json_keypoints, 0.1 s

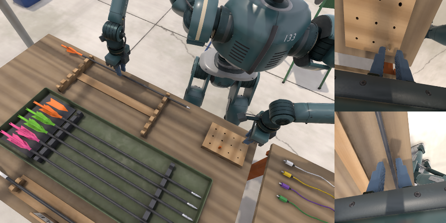R 118 -513 857, 0 1 -100, -95 31 0, 22. L 339 63 871, 0 0 -100, -95 30 0, 20. Base. Camera 664 -260 1517, -50 -1 -87, -17 98 9
{"right": {"points": [118.3, -513.2, 976.9, 138.2, -519.0, 856.8, 98.3, -506.1, 856.9]}, "left": {"points": [338.5, 63.3, 991.1, 319.7, 69.4, 871.1, 358.0, 57.3, 871.2]}, "base": [0.0, 0.0, 0.000]}

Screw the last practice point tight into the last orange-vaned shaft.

{"right": {"points": [118.4, -513.1, 962.9, 138.3, -519.0, 842.8, 98.3, -506.1, 842.9]}, "left": {"points": [339.4, 62.4, 978.1, 320.8, 68.4, 858.1, 359.0, 56.3, 858.2]}, "base": [0.2, 0.1, 0.000]}
